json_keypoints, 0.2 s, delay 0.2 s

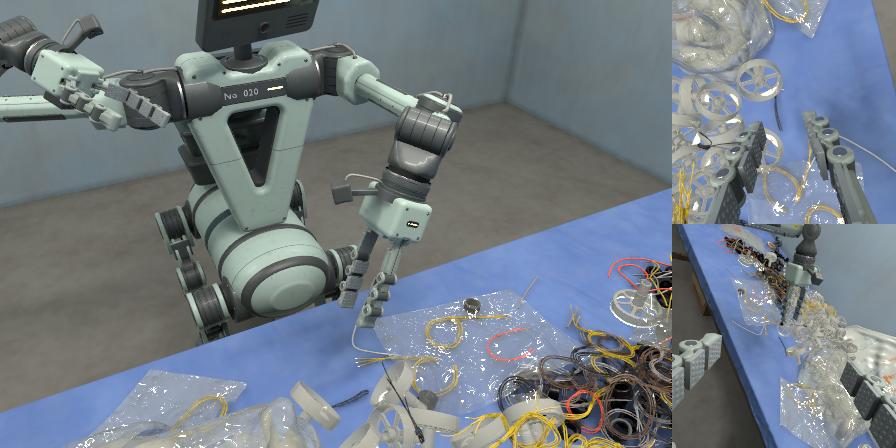R 403 -257 321, 70 60 -39, 71 -59 37, 116. L 708 -62 141, 14 -43 -89, -99 -1 -15, 42. Camera 1180 -331 647, -74 37 -57, 44 90 0
{"right": {"points": [319.2, -328.5, 367.7, 354.8, -216.6, 295.5, 451.8, -297.4, 345.9]}, "left": {"points": [691.4, -10.5, 247.8, 677.3, -62.5, 136.2, 738.5, -61.7, 145.3]}}

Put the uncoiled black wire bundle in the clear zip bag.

{"right": {"points": [319.3, -328.8, 367.7, 354.7, -216.7, 295.6, 451.9, -297.5, 346.0]}, "left": {"points": [703.0, -34.1, 211.6, 691.1, -81.5, 97.8, 752.1, -80.1, 107.6]}}
